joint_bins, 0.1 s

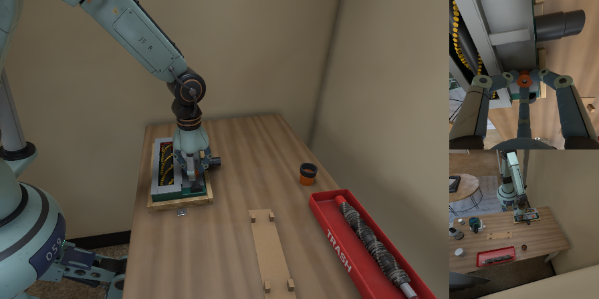R joints -18 18 115 -6 37 54, 389 136 57, -1 0 -100, 86 -51 0, 21, tips 0 -18 145, 16 9 146, -16 9 146. Torso joints 146. Base. Camera 455 -423 517, 3 82 -57, 100 -4 -1

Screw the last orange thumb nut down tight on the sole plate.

128 128 128 128 128 173 10 128 128 128 128 128 128 128 128 128 128 128 128 128
